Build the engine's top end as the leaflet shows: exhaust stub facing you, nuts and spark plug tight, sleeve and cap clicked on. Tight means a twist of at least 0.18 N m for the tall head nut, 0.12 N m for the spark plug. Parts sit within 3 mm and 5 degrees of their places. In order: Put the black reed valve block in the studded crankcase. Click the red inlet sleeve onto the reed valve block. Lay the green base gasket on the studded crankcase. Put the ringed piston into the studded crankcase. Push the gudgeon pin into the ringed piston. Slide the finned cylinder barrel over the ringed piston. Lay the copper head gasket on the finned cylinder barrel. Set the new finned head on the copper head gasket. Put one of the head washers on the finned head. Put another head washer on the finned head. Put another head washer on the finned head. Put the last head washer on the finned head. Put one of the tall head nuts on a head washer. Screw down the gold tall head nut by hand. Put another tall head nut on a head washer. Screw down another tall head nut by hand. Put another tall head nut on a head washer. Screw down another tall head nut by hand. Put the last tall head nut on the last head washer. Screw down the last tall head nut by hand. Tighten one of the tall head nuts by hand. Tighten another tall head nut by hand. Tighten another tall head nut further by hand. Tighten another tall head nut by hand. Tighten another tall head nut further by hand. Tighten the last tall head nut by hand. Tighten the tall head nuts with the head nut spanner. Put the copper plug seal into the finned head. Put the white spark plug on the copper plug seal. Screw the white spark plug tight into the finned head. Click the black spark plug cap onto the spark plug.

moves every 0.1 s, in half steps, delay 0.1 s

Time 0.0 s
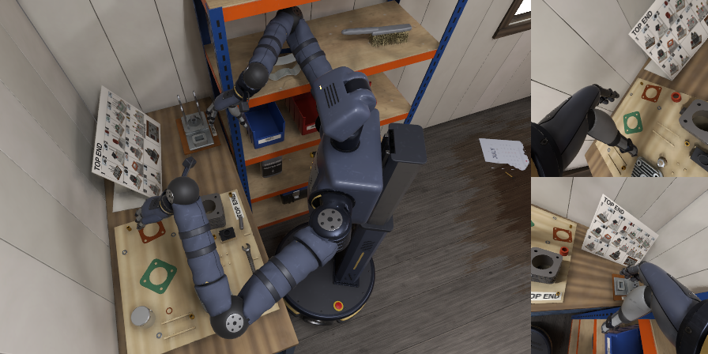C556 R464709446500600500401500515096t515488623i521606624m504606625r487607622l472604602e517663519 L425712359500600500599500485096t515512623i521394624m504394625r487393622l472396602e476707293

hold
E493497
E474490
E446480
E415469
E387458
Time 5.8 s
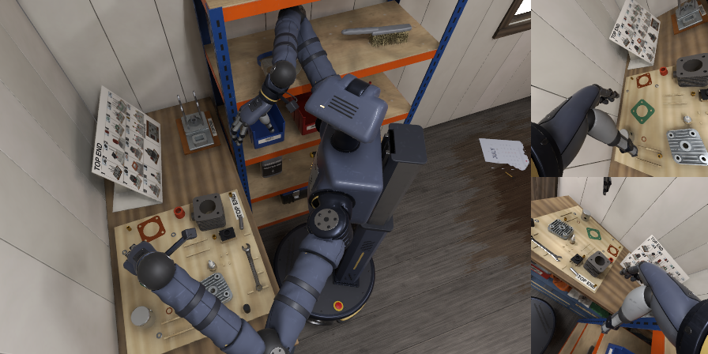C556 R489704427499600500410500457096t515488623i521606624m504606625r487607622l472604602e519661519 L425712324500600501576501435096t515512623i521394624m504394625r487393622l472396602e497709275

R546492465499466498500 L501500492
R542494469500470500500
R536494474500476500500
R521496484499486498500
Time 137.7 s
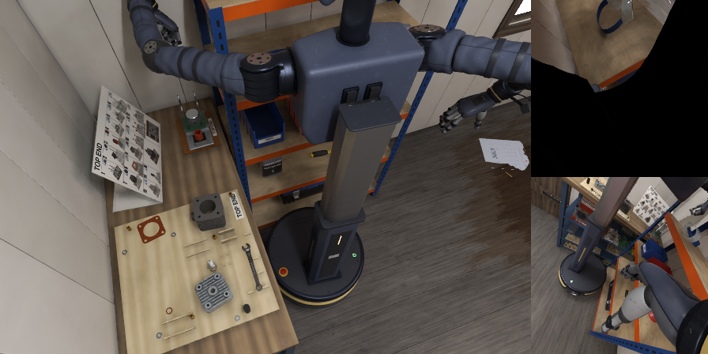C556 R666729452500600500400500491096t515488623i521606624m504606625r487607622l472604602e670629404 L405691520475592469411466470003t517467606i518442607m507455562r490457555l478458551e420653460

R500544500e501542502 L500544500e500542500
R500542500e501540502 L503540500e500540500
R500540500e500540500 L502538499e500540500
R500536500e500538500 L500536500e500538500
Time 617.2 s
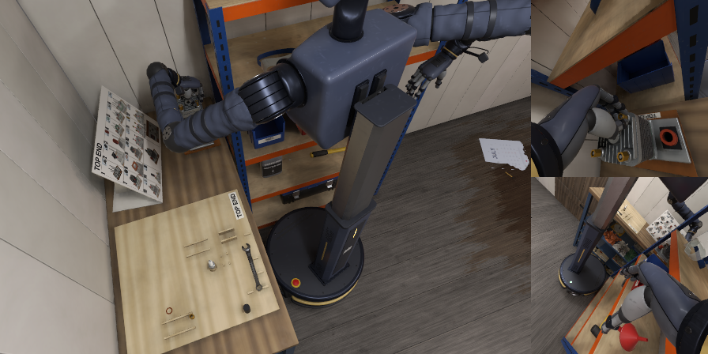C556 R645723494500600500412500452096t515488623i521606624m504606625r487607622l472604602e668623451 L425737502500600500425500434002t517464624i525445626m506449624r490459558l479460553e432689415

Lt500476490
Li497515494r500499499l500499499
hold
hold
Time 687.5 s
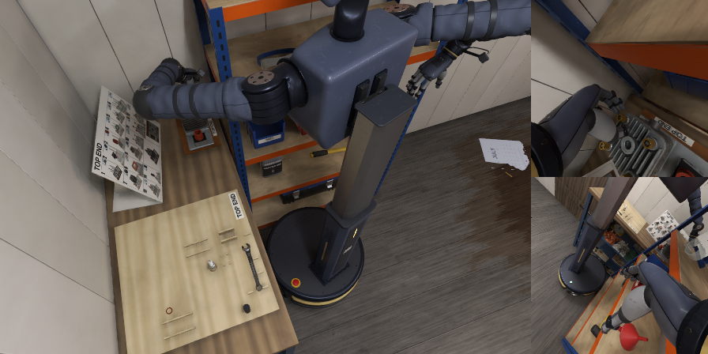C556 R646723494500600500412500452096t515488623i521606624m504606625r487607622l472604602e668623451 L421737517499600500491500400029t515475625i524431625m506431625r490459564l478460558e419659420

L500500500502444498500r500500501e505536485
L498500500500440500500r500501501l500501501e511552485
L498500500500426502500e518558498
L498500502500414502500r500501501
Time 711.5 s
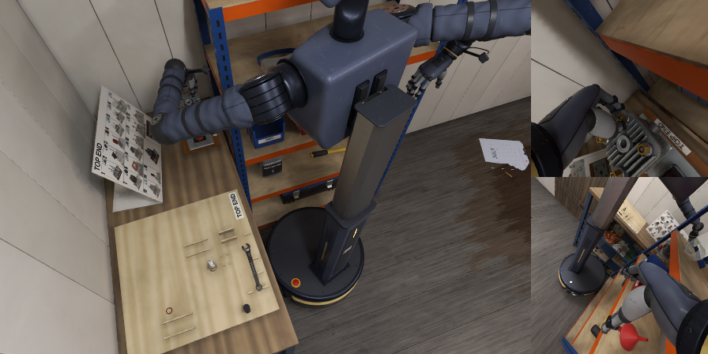C556 R646723494500600500412500452096t515488623i521606624m504606625r487607622l472604602e668623451 L420737517501600500503500400005t516465624i524445626m506446624r490460563l479460557e426679414

Lr500500497l501499498
Lm501505498r500500497l500499498
hold
Li495514494r500499497l500500498
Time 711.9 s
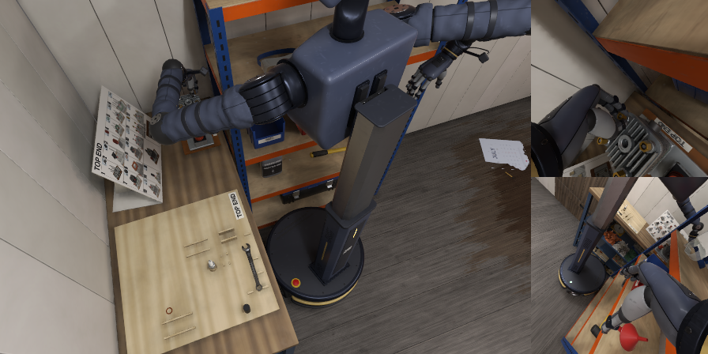C556 R646723494500600500412500452096t515488623i521606624m504606625r487607622l472604602e668623451 L420737517500600500500500400001t515464623i526446626m506449623r490460559l479459554e426679415

Lt502478491m499508496
hold
Lr499499499l500499498
hold
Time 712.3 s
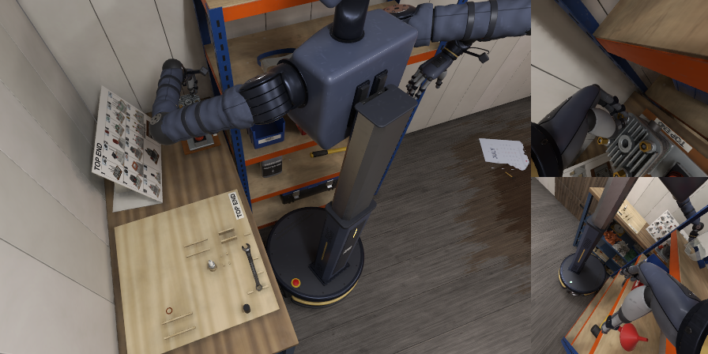C556 R646723493500600500412500452096t515488623i521606624m504606625r487607622l472604602e668623451 L420737517500600500500500400000t515461623i524449625m505450623r490458557l479459552e426679415

hold
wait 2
L499502504500522500500
L499502504500544500500
L499502504500552500500t503477490i495514494m501507496r500499499
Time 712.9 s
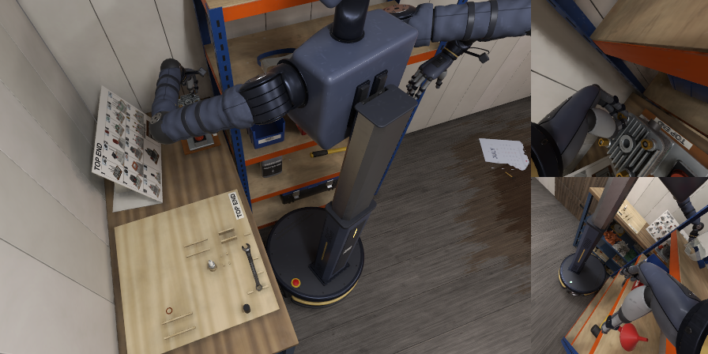C556 R646723493500600500412500452096t515488623i521606624m504606625r487607622l472604602e668623451 L420737517500600500489500401000t516462623i525447625m505450623r490458556l478458551e426679415

L499502504500550500500
L501502506500532500500
L503500503500512500500t499477490m499505497
L503500503
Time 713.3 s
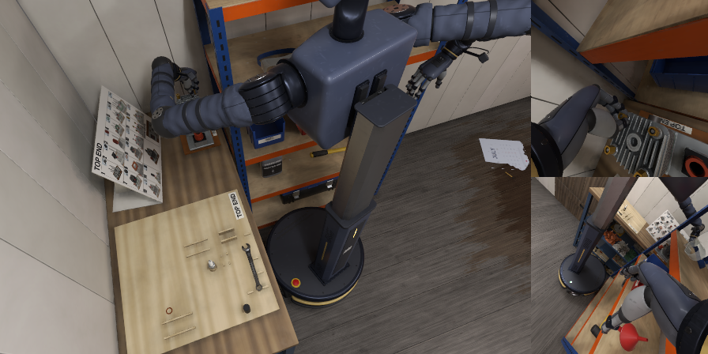C556 R646723494500600500412500452096t515488623i521606624m504606625r487607622l472604602e668623451 L420737517500600500462500408001t519463624i524443627m506451623r490457556l478458551e426678420

Li496519492
hold
hold
Lt498477490i498518493m501503498
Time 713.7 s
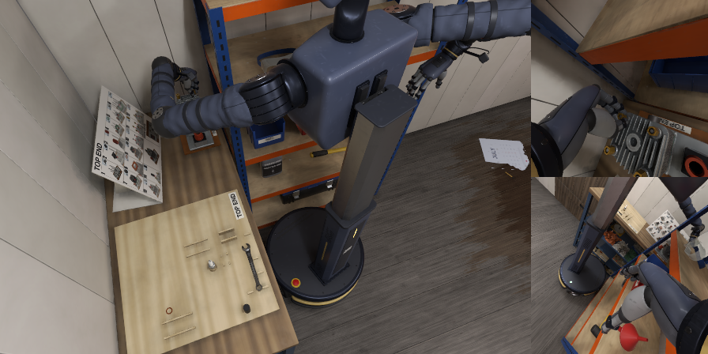C556 R646723493500600500412500452096t515488623i521606624m504606625r487607622l472604602e668623451 L420737517500600500461500408000t518463623i522443627m505451623r490457556l478458551e426678420

hold
Lt497477490i497520491
hold
hold
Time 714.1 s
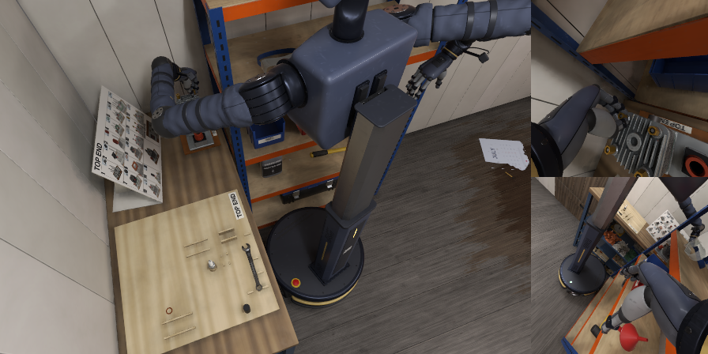C556 R646723493500600500412500452096t515488623i521606624m504606625r487607622l472604602e668623451 L420737517500600500462500408001t518463624i524443627m506450623r490457556l478458551e426678420

Lt496477490i497518493m500503499
hold
L501502504500506500500i496519492
L503502503500526500500
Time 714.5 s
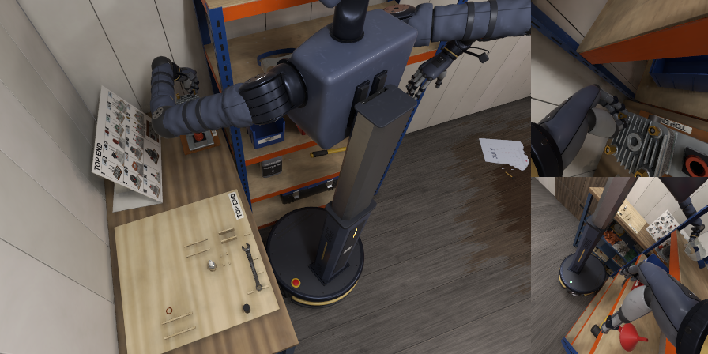C556 R646723493500600500412500452096t515488623i521606624m504606625r487607622l472604602e668623451 L420737517500600500461500408001t518463624i525444627m506450624r490457556l478458551e426678420

L503502503498544500500
L503502505498552498500
L503502505500548498500
L503502503500528500500t495477490m500502499
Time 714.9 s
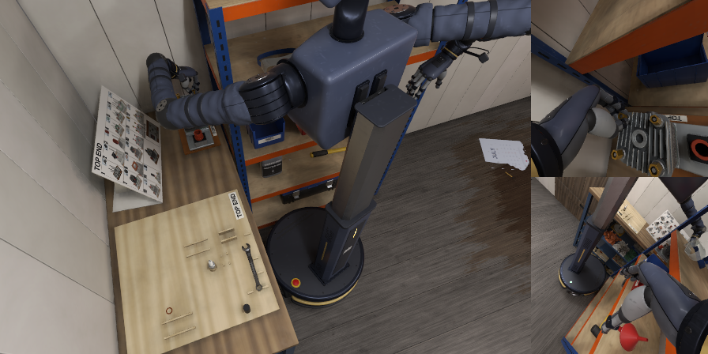C556 R646723493500600500412500452096t515488623i521606624m504606625r487607622l472604602e668623451 L420737517500600500435500424001t518463624i524444627m506451623r490457556l478458551e428678428

hold
hold
hold
hold
hold
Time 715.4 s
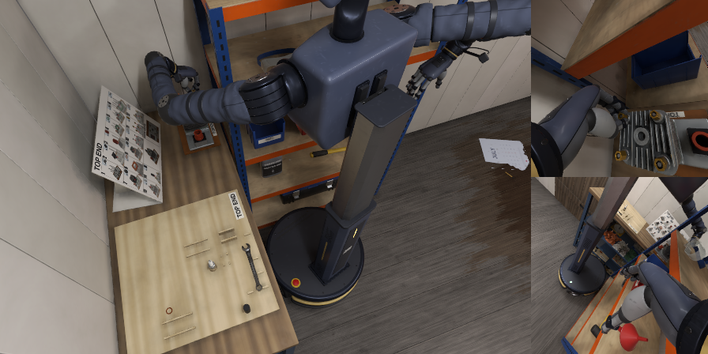C556 R646723493500600500412500452096t515488623i521606624m504606625r487607622l472604602e668623451 L420737517500600500429500429001t517463624i524444627m506450623r490457556l478458551e429677431

hold
Lt496477491i496518493m500503499
hold
L501502504500512500500
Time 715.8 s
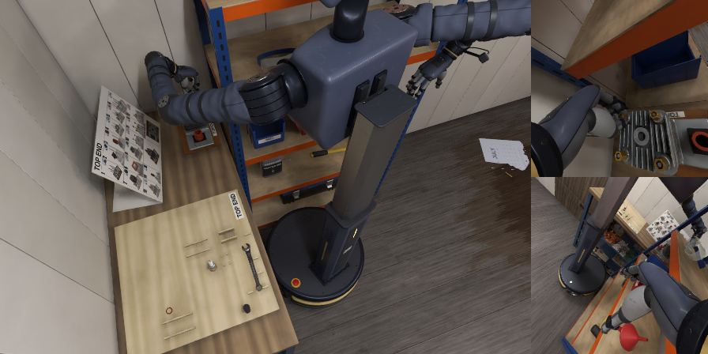C556 R646723493500600500412500452096t515488623i521606624m504606625r487607622l472604602e668623451 L420737517500600500429500429000t516462623i523445626m506450623r490457556l479458551e429677431

L501502506500532500500t495476489i501523491m501500500
L501502504498546500500t502481492i503522492m501496502
L500502500498552500500t510485495i501517494m500503498
L497500495498542500500t510490496m499510494
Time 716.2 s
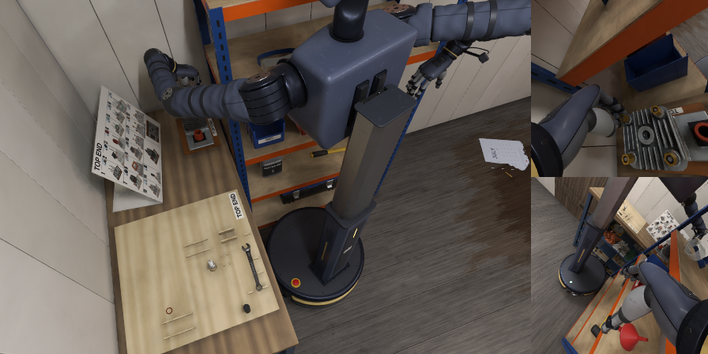C556 R646723494500600500412500452096t515488623i521606624m504606625r487607622l472604602e668623451 L421737519501600500416501446000t507453620i524448626m507446626r490457556l478458551e432675440

R497498497 L493498489t509488495i495512495m498512493
Lt509486494i496513494m498513493
Lt509485494i496514494m499514493
R499498496
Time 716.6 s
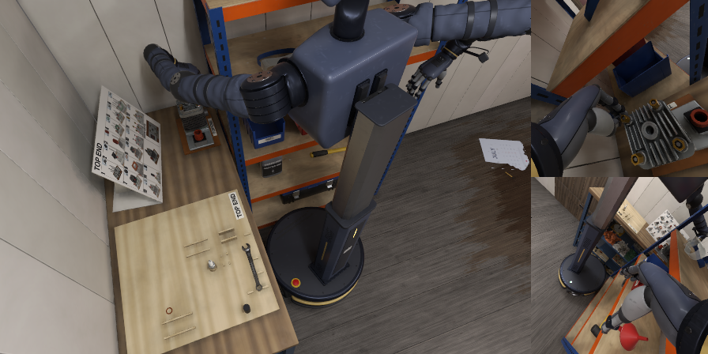C556 R646723494500600500412500452096t515488623i521606624m504606625r487607622l472604602e668623451 L421737519501600500407501462000t508453620i524448626m505445626r490457556l478458551e437672449

L494500491i496515494
Lt509485493i497516493m496515492
L492500492500500502500
Li498516493
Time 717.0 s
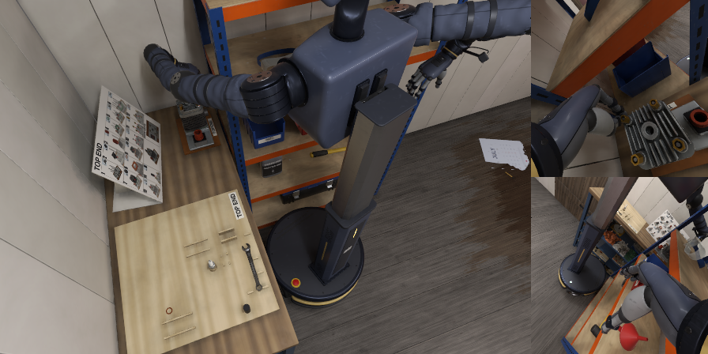C556 R646723494500600500412500452096t515488623i521606624m504606625r487607622l472604602e668623451 L421737519501600500408501462000t508453620i522448626m510445626r490457556l478458551e437671449

hold
Lt509485494i494514494
Li492512495
L491494490t508488495m495515492
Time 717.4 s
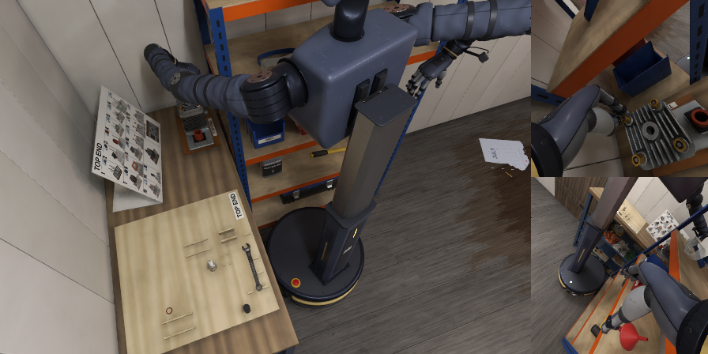C556 R646723494500600500412500452096t515488623i521606624m504606625r487607622l472604602e668623451 L421737519500600500407500462000t509451620i526450626m510445627r490457556l478458551e437672449

R497498497 L492482492t509489496m496514493
L490474492i499514494
L490472490t507492497i499513495m499514493
L490480492
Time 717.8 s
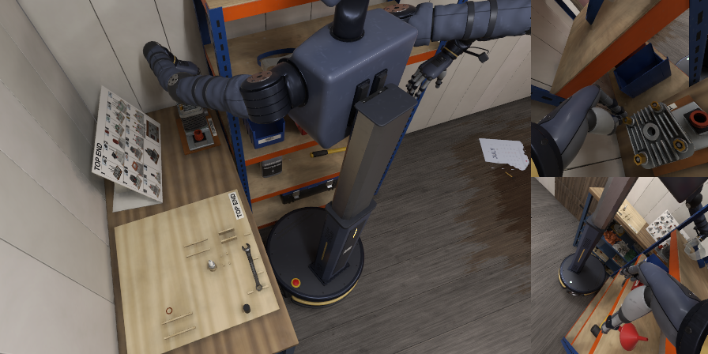C556 R646723494500600500412500452096t515488623i521606624m504606625r487607622l472604602e668623451 L421734519500600500407500462000t510451620i523449626m509444627r490457556l478458551e435671447

Lt505492497i499503498m496513493
Lt506491496i499502498m498513493
Lt506491497
Li499502499
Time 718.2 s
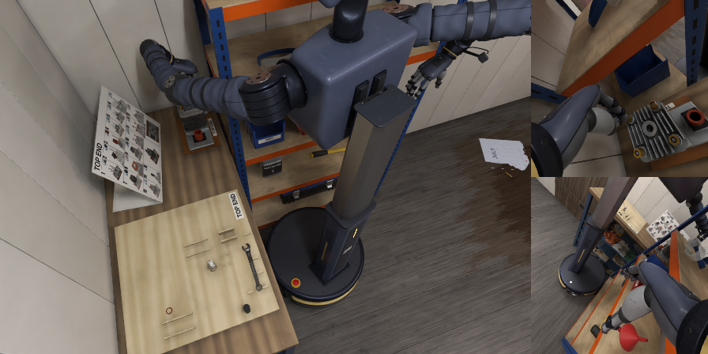C556 R645723493500600500412500452096t515488623i521606624m504606625r487607622l472604602e668623451 L420731517500600500408500462000t511452621i523456623m506445627r490457556l478458551e434670445

L500500498
hold
hold
hold
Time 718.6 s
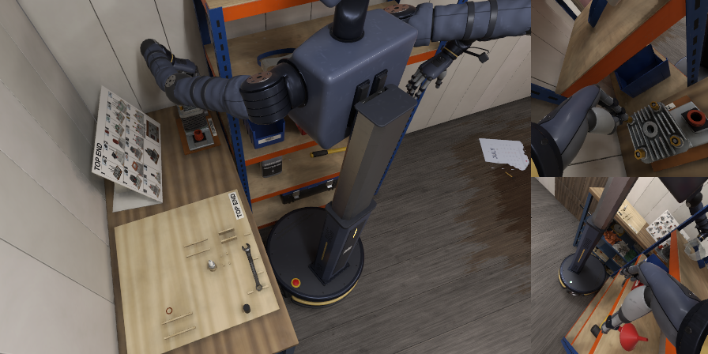C556 R646723494500600500412500452096t515488623i521606624m504606625r487607622l472604602e668623451 L420731518500600500408500462000t512452621i523455623m505446627r490457556l478458551e434670445

Lm501512494
hold
R500500500
L500500498
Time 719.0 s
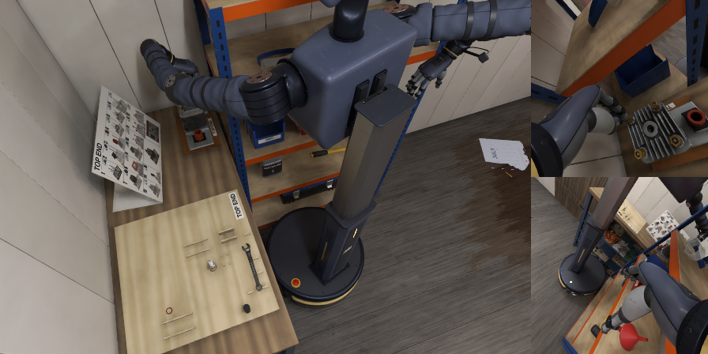C556 R646723494500600500412500452096t515488623i521606624m504606625r487607622l472604602e668623451 L420731518500600500408500462000t512452621i523455623m507445627r490457556l478458551e434670445

hold
hold
hold
Lt504493497i499502499m498512494
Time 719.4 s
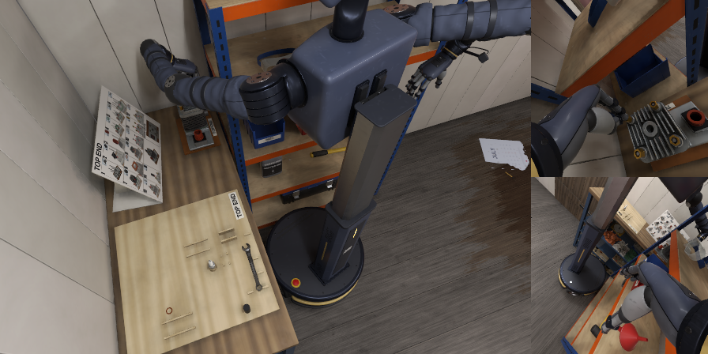C556 R645723494500600500412500452096t515488623i521606624m504606625r487607622l472604602e668623451 L420731518500600500408500462000t512452621i523455623m508445627r490457556l478458551e434671445

Lt504502500i500495501m498504496r500502502l500500502
Lt503516503i502484503m499493498r500502506l500501503
Lt503523503i503480502m500486498r501503507l500501505
Li501481501m500487499r500501507l500501504
Lt500511501r500500505
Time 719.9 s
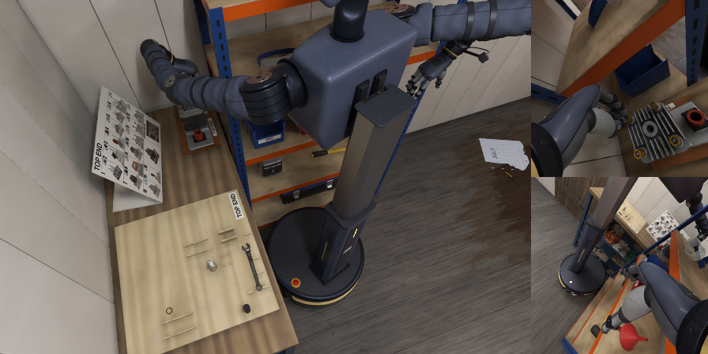C556 R646723494500600500412500452096t515488623i521606624m504606625r487607622l472604602e668623451 L420731518500600500408500462001t514459622i524445625m507442625r490459560l478459553e434671445

Lr500500502l500500502
Lr500500501
Lr500500501l500500502
hold
hold
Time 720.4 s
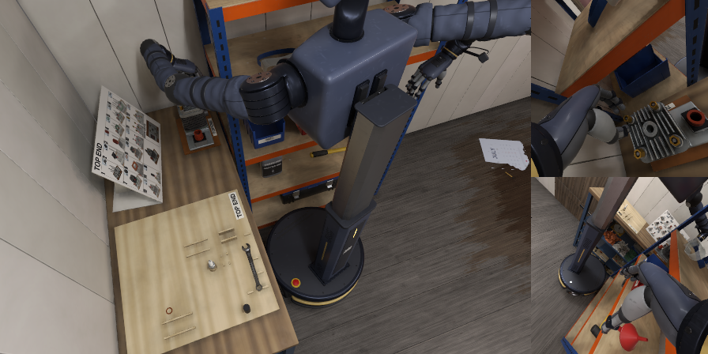C556 R646723494500600500412500452096t515488623i521606624m504606625r487607622l472604602e668623451 L420731518500600500408500462030t515476624i524431625m507430625r490460566l478460558e434671445

Ll501501501
L500490500500498500500
L502462498500492500500
L503436493500482500500
L503426485500472500500
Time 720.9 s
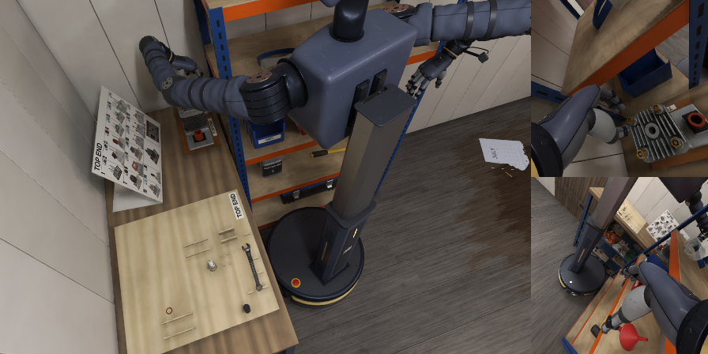C556 R646723494500600500412500452096t515488623i521606624m504606625r487607622l472604602e668623451 L420728518500600500409500460030t515476624i524431625m507430625r490460566l479461559e432670443

L505430478500466500500
L510444471500464500500
L514462464502462498500
L516482455502462498500e476502411
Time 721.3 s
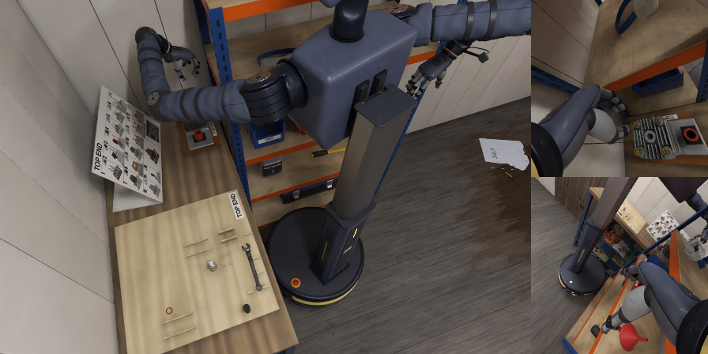C556 R646723494500600500412500452096t515488623i521606624m504606625r487607622l472604602e668623451 L422712512499600500423499436030t515476624i524431625m507430625r490460566l479461559e425670428

L517498449500464498500
L518516443500464498500
L519530438500462500500
L518544436500462500500
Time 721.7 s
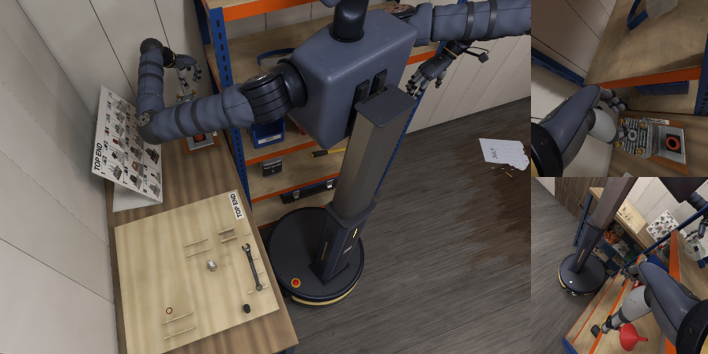C556 R646723494500600500412500452096t515488623i521606624m504606625r487607622l472604602e668623451 L425712503500600500441500419030t515476624i524431625m507430625r490460566l479461559e421671408

L517554432502464498500
L517564430502464498500
L514572429500464500500
L513578429500462500500
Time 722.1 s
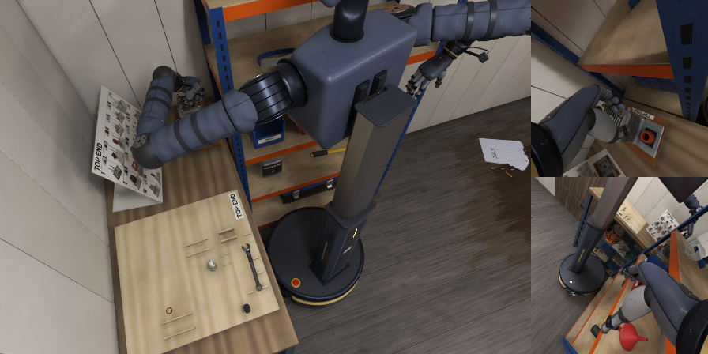C556 R646723494500600500412500452096t515488623i521606624m504606625r487607622l472604602e668623451 L430726486500600500469500405030t515476624i524431625m507430625r490460566l479461559e422671387

L511578430500462500500
L509576430500464500500
L509574430500464500500
L507572433500464500500
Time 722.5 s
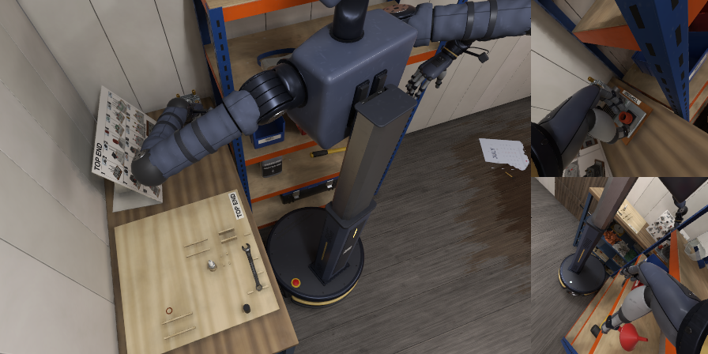C556 R646723494500600500412500452096t515488623i521606624m504606625r487607622l472604602e668623451 L432742471500600500496500400030t515476624i524431625m507430625r490460566l479461559e426668373

L506568437500462500500
L504560437500462500500
L505554439502462500500
L505548441500462502500
